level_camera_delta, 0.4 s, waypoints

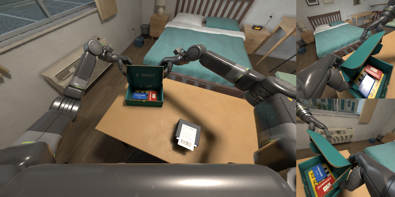R 84 421 488, -42 88 -20, -45 -1 89, 49, tips 14 14 124, 21 78 126, 4 77 125, -12 77 122, -27 80 109. L -121 420 501, 39 89 -25, -55 0 -83, 48, tips 14 -15 125, 21 -77 125, 4 -77 125, -13 -78 121, -27 -80 109. Base. Head 0 54. Camera 1411, 0 82 57, 100 0 0

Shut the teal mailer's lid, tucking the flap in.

R499500500500500500484t503505500i501499500m500500500r500500500l500500500 L500501500500500500497t503496500i500500500m500500500r500500500l500500500 B500500500
